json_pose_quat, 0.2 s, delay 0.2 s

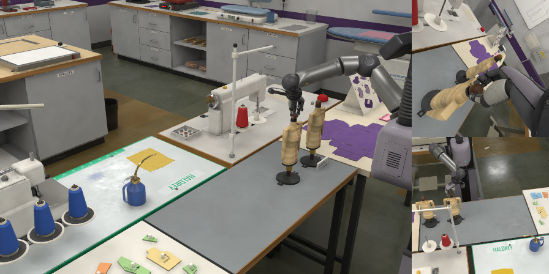R 535 -121 1076, 0 1 -100, 11 -99 -1, 17, tips 12 24 104, 20 53 105, 4 54 105, -8 33 50. Base. Camera -314 1421 1795, 59 -68 -43, -75 -66 0
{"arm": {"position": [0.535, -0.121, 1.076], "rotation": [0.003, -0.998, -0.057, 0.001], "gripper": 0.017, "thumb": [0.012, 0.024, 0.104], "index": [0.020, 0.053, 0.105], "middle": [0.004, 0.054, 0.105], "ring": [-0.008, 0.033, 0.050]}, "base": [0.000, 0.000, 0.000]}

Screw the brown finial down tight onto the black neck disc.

{"arm": {"position": [0.536, -0.120, 1.076], "rotation": [0.002, -0.970, 0.242, 0.000], "gripper": 0.003, "thumb": [0.016, 0.048, 0.095], "index": [0.018, 0.042, 0.101], "middle": [0.004, 0.043, 0.100], "ring": [-0.008, 0.034, 0.047]}}
